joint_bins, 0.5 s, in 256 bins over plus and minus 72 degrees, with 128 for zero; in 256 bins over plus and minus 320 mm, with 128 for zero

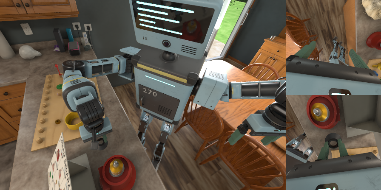R joints 111 25 -91 89 -79 95 8, 475 -104 234, 0 0 -100, 83 -56 0, 29. L joints 17 116 23 115 128 -104 63, 271 403 388, 0 0 -100, 49 -87 0, 110. Torso joints 513. Base. Camera 652 164 797, -66 -30 -69, -47 88 6

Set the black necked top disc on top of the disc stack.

127 100 129 97 126 128 113 58 128 128 128 128 128 128 128 255 128 128 128 128
